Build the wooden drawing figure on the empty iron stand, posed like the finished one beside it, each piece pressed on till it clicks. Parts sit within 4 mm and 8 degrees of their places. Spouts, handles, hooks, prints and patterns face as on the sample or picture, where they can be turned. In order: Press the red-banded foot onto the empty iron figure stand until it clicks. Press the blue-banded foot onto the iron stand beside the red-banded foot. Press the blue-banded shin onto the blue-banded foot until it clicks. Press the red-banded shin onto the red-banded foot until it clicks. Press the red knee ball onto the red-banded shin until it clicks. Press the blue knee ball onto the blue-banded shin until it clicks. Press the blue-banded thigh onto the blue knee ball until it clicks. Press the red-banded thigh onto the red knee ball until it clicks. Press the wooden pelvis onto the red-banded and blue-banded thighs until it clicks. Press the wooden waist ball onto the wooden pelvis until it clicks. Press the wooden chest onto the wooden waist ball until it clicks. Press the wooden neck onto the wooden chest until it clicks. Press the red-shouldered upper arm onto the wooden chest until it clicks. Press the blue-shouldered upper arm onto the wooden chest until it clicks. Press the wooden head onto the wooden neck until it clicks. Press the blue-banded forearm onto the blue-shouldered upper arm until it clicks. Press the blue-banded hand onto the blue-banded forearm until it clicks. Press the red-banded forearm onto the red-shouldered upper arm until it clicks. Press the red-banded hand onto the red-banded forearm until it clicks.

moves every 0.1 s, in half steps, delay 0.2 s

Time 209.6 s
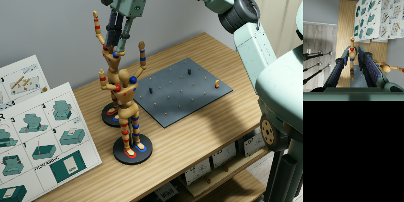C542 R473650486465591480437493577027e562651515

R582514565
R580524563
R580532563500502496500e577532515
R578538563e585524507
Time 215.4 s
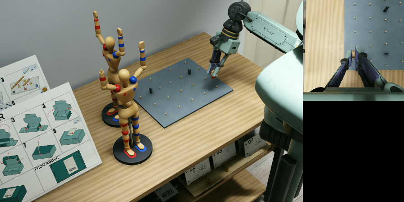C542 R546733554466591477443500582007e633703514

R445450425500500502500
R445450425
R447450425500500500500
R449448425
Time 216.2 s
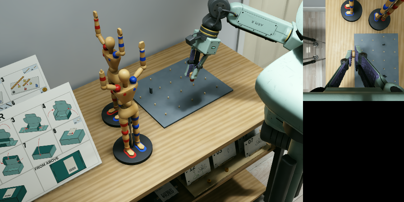C542 R523710521467592479443498582007e624688519

R464428432
R466426436498500500500
R464424438
R462424442496500498500
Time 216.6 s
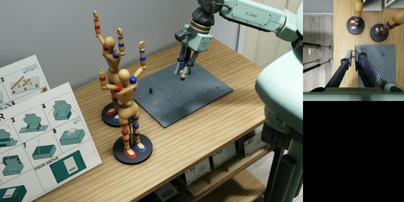C542 R514694506467592479443498582007e615675521

R458420444
R451422447496498500500
R443428453
R433432458498496502500e410466502
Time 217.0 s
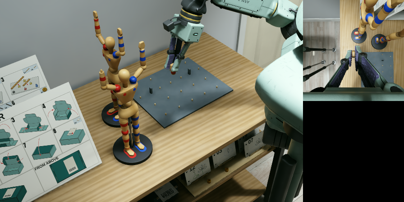C542 R506677493468592477443501582007e602661520

R425436461e402470498
R418446467498498502500e397478494
R412452471498498504500e393486491
R408460474500498504500e399484482
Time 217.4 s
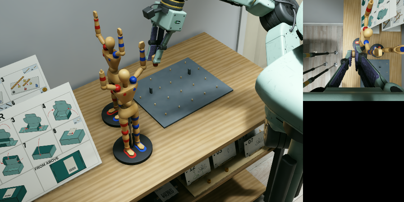C542 R491662484468591474441502581007e581653519

R406466478500498504500e394492478
R415476481500498504500e408498478
R429488486
R447496491500498504500
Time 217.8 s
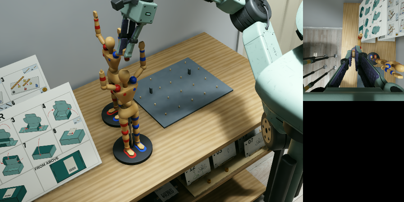C542 R471653478467590473439502579007e558651514

R464506494
R482508499
hold
hold
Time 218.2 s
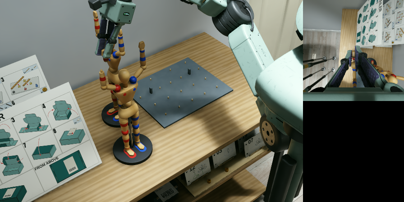C542 R460653476466590473438501579007e552651512

hold
R492508495502500500500
R485518487502498500500
R485522487
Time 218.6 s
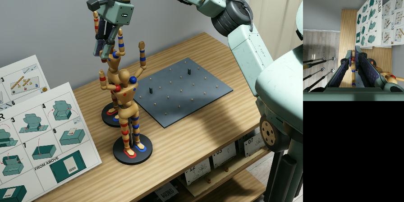C542 R459654476466590473438500579007e551651512

R492520495
R498514498
R500510500
R500508500
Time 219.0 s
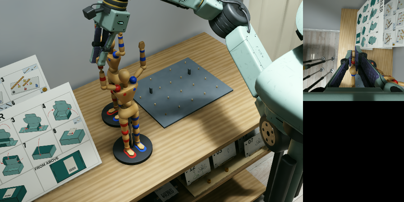C542 R457658474466590473438500578007e550652512

R500510500
hold
hold
hold
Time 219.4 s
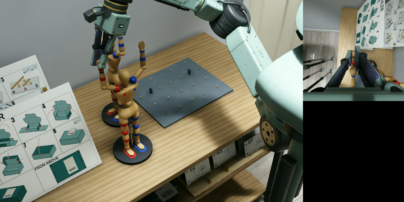C542 R457660474466590473438500578007e551653513

R500508500
R500516500
R500516500
R500514502
hold
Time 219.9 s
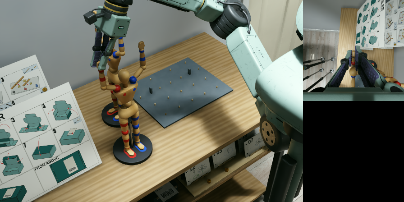C542 R457661474465590473438500578007e551654514

hold
R502506502
R502498502
hold
hold
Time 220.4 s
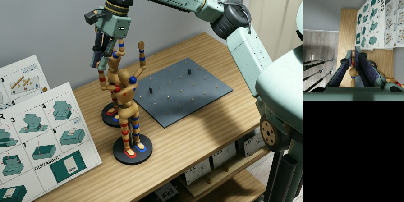C542 R457661474465590473438500578007e551654514

hold
hold
R500498502502500498523
hold
R500500500
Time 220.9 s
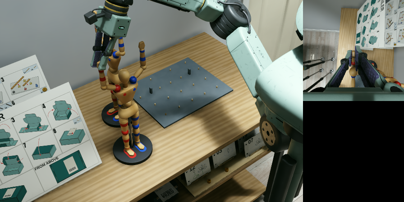C542 R457661474466590473438500578007e551654513

hold
hold
hold
R502490500
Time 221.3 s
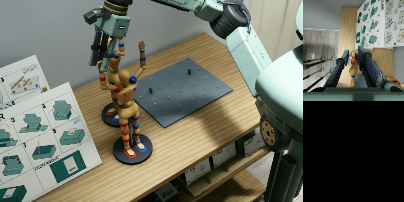C542 R457661474467590474438500578030e551654513

R506476504500500502500
R518460507498502504500
R535450512498502506500
R551444513498500508500
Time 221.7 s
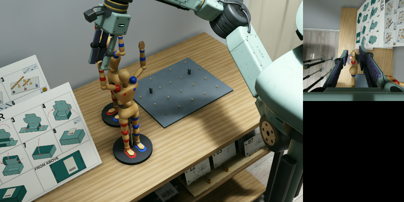C542 R458657475466590473438499578030e552652512

R561440516498498506500
R557440516498498502500
R549444513500498496500
R537456508501500492500
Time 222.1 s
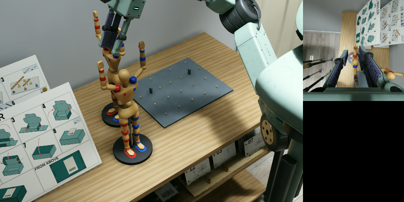C542 R470645478461588472438497578030e561648513

R524468505503500492500
R514480503502500494500
R506492502
hold
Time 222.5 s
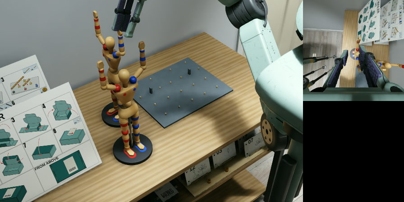C542 R477636479465590473438499578030e562643510

hold
hold
hold
hold
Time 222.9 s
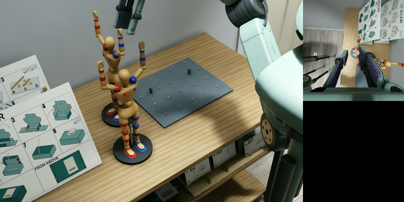C542 R477635480466590473438500578030e562643510

hold
hold
hold
hold
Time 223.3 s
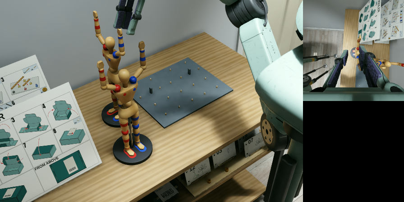C542 R477635480466590473438500578030e562643510

hold
hold
hold
hold
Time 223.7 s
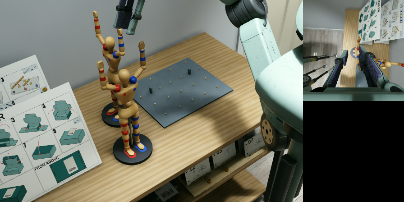C542 R477635480466590473438500578030e562643510

done
